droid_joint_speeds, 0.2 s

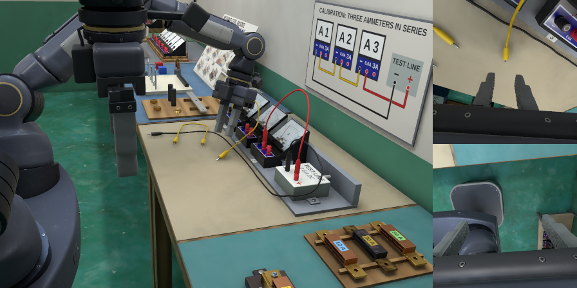R joints 6 -20 10 109 -17 92 3, 259 -282 283, 0 0 -100, 0 -100 0, 110. L joints -6 51 -14 59 1 88 25, 547 207 82, -31 -18 -93, 45 -89 2, 30. Torso joints 444. Base. Camera 234 -734 479, 27 87 -40, 96 -28 3

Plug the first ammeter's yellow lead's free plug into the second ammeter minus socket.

[0.00, 0.00, 0.00, 0.00, 0.00, 0.00, 0.00, 0.00, 0.08, 0.22, 0.01, -0.16, 0.08, 0.12, 0.12, 0.73, 0.000, 0.000, 0.000, 0.00]
